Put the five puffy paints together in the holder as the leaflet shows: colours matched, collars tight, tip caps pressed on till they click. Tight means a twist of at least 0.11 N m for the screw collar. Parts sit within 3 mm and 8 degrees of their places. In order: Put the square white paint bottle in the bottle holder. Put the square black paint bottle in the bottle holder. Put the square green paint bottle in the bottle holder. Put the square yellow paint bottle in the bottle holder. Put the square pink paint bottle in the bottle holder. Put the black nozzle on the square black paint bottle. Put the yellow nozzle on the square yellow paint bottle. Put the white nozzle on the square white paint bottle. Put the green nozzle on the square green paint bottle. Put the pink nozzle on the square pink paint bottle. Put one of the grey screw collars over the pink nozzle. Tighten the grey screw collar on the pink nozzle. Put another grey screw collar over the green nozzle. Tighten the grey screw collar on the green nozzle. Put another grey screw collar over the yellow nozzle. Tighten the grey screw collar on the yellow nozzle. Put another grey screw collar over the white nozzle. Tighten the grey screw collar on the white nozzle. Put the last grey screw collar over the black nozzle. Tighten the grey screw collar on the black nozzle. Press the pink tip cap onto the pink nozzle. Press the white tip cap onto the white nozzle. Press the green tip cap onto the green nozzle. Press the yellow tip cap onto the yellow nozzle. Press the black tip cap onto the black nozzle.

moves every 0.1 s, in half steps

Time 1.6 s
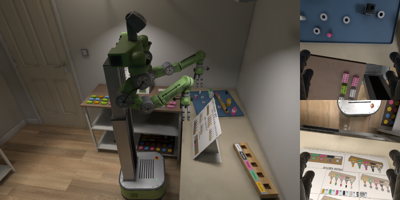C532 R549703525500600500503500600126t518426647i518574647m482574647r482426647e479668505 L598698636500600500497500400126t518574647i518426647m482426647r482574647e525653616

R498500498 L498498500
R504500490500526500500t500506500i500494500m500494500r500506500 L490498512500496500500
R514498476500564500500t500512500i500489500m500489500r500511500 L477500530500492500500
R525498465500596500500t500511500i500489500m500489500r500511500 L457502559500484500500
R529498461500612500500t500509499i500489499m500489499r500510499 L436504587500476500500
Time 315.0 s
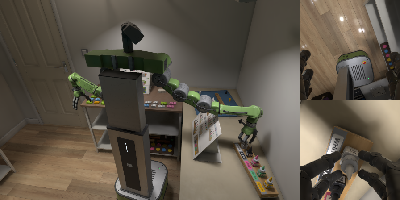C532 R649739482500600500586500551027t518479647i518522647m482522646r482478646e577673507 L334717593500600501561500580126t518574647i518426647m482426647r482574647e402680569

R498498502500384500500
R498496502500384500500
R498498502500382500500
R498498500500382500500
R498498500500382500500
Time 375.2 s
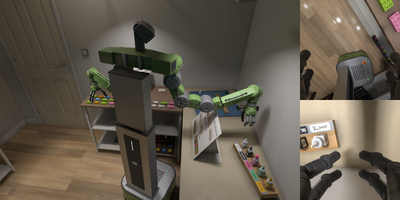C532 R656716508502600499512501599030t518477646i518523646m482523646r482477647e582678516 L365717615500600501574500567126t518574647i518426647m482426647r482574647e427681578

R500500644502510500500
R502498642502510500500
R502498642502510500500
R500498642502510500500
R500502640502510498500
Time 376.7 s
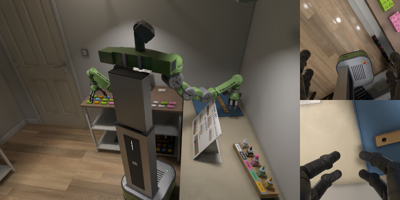C532 R658728572502600500525500597030t518477646i518523646m482523646r482477647e586679545 L365717615500600500574500567126t518574647i518426647m482426647r482574647e427681578

B502499504
B510498516
B522498534
B534498551
B542497563
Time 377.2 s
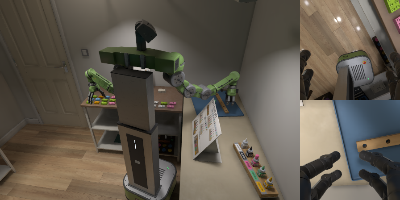C532 R658728593502600501517499599030t518477646i518523646m482523646r482477647e589679561 L362717610500600501568499573126t518574647i518426647m482426647r482574647e427681581

B545496569
B545497569
B541497563
B534498552
B524498537
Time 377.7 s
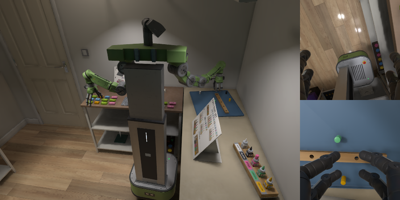C532 R650729654502600500494500600030t518477646i518523646m482523646r482477647e590680605 L358717604500600500550500587126t518574647i518426647m482426647r482574647e428681588

B512499519
hold
R501496492
hold
hold
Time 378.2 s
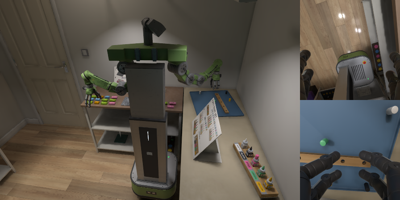C532 R647728660502600501491500600030t518477646i518523646m482523646r482477647e589680611 L357717601500600501547499588126t518574647i518426647m482426647r482574647e428681588

hold
hold
hold
hold
hold
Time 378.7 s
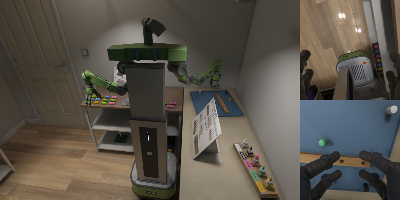C532 R647729661502600500491500600030t518477646i518523646m482523646r482477647e589679611 L357717602500600500547500588126t518574647i518426647m482426647r482574647e428681589

hold
R488506510
R475516529
R456530550
R443538562499498502500
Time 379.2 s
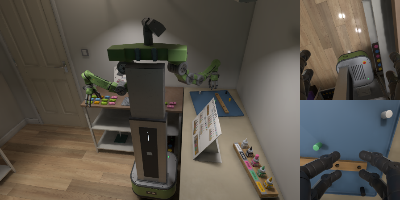C532 R643732667502600500491500600030t518477646i518523646m482523646r482477647e587680614 L357717602500600500547500588126t518574647i518426647m482426647r482574647e428681589

R433546574
R430548577
R436548571502498501500
R447544557
R465536538502500501500
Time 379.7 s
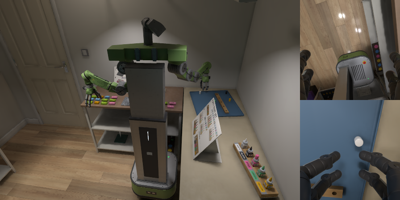C532 R627745685500600499489501599030t518477646i518523646m482523646r482477647e581677624 L357717602500600500547500588126t518574647i518426647m482426647r482574647e428681589

R480526520
R493512508
hold
hold
hold
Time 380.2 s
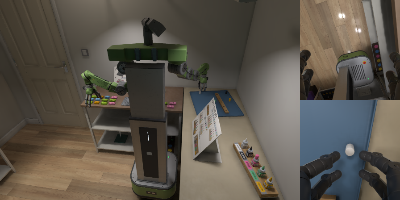C532 R625748688500600500489500599030t518477646i518523646m482523646r482477647e580675626 L357717602500600500547500588126t518574647i518426647m482426647r482574647e428681589

hold
R501516498t500502500i500498500m500498500r500502500
R503532499t500504499i500494498m500493498r500507498
R503536499t500501500i500499500m500498500r500502500
R503526499t500504501i500497501m500496501r500504501
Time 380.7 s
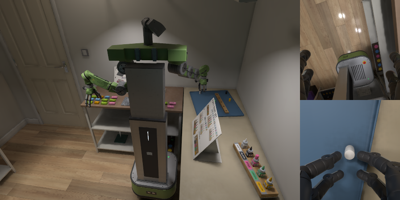C532 R625754688500600499489501599025t518479646i518520645m482519646r482481646e582672627 L357717602500600500547500588126t518574647i518426647m482426647r482574647e428681589

R499514497t500503501i500498501m500498501r500503501
R499504497t500504500m500496500r500504500
Rt500505500i500495500m500495500r500505500
hold
Rt500506498i500491497m500491497r500509497
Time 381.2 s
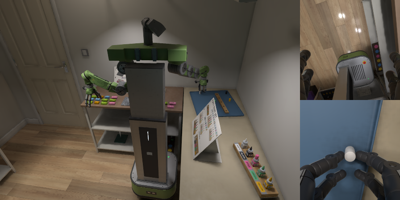C532 R625756688500600500489500599016t518485647i518516647m482514647r482486647e582671628 L357717602500600500547500588126t518574647i518426647m482426647r482574647e428681589

Rt500514494i500480491m500481491r500520491
R499496497t500520490i500472485m500474485r500527485
R497480497t500526486i500464479m500471482r500529481
R495464492500498500500t500526485i500464478m500472482r500528481
R485466477500494500500t500527485i500463478m500471482r500529481
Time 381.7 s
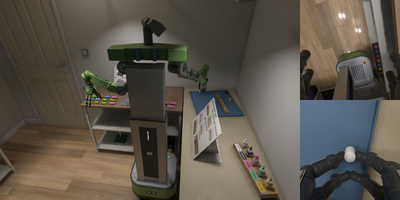C532 R625751687500600500488500599011t518487646i518514645m482505642r482495642e581675626 L357717602500600500547500588126t518574647i518426647m482426647r482574647e428681589

R474480461500490500500
R470494455500490500500
R475500463500492500500
R486502480
R495502492
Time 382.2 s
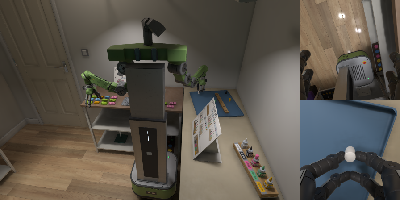C532 R619750680500600501482499598011t518487646i518514645m482505643r482495643e574688617 L357717602500600500547500588126t518574647i518426647m482426647r482574647e428681589

hold
hold
hold
hold
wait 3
B497502496
